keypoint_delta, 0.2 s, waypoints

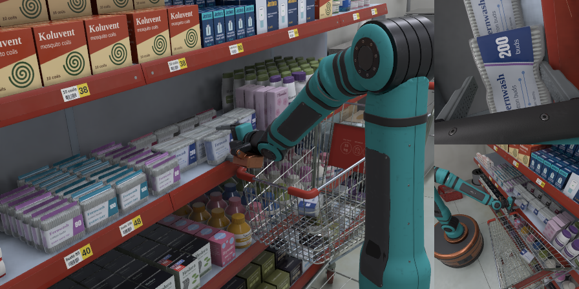R -11 493 1416, -64 22 74, 18 97 -13, 88. Camera 1379, -2 33 94, 100 7 0

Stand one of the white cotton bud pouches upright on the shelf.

R501499499500497501502506499
